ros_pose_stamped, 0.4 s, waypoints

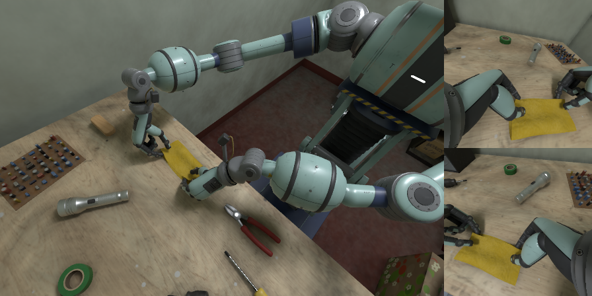R 601 -416 24, -37 47 -80, 91 0 -42, 8, tips 15 31 124, 15 63 125, 6 44 74, -10 40 66. L 603 -291 23, -11 -69 -72, -97 -8 22, 9, tips 15 -30 124, 15 -64 125, 6 -44 74, -10 -40 66. Camera 761 -71 583, -45 -33 -83, -69 71 9
right_pose: {position: {x: 0.6009, y: -0.4162, z: 0.0244}, orientation: {x: -0.706, y: -0.635, z: -0.021, w: 0.313}}
right_gripper: {position: 0.0078}
right_thumb: {thumb_x: 0.0150, thumb_y: 0.0306, thumb_z: 0.1243}
right_index: {index_x: 0.0153, index_y: 0.0628, index_z: 0.1253}
right_middle: {middle_x: 0.0063, middle_y: 0.0439, middle_z: 0.0740}
right_ring: {ring_x: -0.0100, ring_y: 0.0400, ring_z: 0.0659}
left_pose: {position: {x: 0.6027, y: -0.2906, z: 0.0226}, orientation: {x: 0.709, y: -0.597, z: 0.194, w: 0.320}}
left_gripper: {position: 0.0093}
left_thumb: {thumb_x: 0.0150, thumb_y: -0.0297, thumb_z: 0.1240}
left_index: {index_x: 0.0153, index_y: -0.0642, index_z: 0.1252}
left_middle: {middle_x: 0.0064, middle_y: -0.0437, middle_z: 0.0740}
left_ring: {ring_x: -0.0097, ring_y: -0.0404, ring_z: 0.0656}

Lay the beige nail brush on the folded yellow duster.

right_pose: {position: {x: 0.6221, y: -0.4165, z: 0.0294}, orientation: {x: -0.706, y: -0.635, z: -0.020, w: 0.313}}
right_gripper: {position: 0.0127}
right_thumb: {thumb_x: 0.0149, thumb_y: 0.0281, thumb_z: 0.1243}
right_index: {index_x: 0.0154, index_y: 0.0660, index_z: 0.1251}
right_middle: {middle_x: 0.0063, middle_y: 0.0438, middle_z: 0.0740}
right_ring: {ring_x: -0.0100, ring_y: 0.0400, ring_z: 0.0660}
left_pose: {position: {x: 0.6239, y: -0.2909, z: 0.0276}, orientation: {x: 0.710, y: -0.597, z: 0.195, w: 0.319}}
left_gripper: {position: 0.0128}
left_thumb: {thumb_x: 0.0149, thumb_y: -0.0272, thumb_z: 0.1240}
left_index: {index_x: 0.0153, index_y: -0.0658, index_z: 0.1252}
left_middle: {middle_x: 0.0063, middle_y: -0.0437, middle_z: 0.0740}
left_ring: {ring_x: -0.0097, ring_y: -0.0404, ring_z: 0.0657}
